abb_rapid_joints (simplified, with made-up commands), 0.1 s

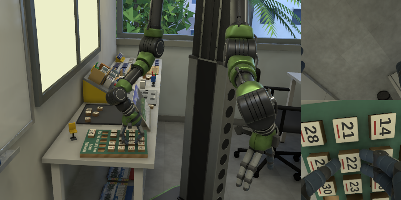R joints -16 1 63 32 -89 49, 356 -81 42, 0 0 -100, 76 -65 0, 25, tips 0 -23 145, 12 20 146, -12 20 146. L joints 41 32 53 -28 -115 -46, 442 594 234, 0 0 -100, -100 0 0, 126, tips 0 75 145, 12 -74 147, -12 -74 147. Torso joints 840. Base. Camera 1198 956 720, -64 -69 -33, -74 67 3
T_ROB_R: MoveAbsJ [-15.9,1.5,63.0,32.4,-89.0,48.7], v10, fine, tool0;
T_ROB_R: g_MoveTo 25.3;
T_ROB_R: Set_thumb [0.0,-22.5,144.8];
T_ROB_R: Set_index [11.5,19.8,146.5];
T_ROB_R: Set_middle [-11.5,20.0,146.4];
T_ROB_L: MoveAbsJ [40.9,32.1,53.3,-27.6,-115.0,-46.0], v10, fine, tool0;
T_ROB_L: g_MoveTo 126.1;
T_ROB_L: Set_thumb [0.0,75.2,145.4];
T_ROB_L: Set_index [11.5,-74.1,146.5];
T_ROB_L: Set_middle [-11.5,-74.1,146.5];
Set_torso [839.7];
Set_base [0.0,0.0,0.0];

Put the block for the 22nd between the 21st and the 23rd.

T_ROB_R: g_MoveTo 24.6;
T_ROB_R: Set_thumb [0.0,-23.5,144.8];
T_ROB_R: Set_index [11.5,20.8,146.5];
T_ROB_R: Set_middle [-11.5,21.0,146.4];
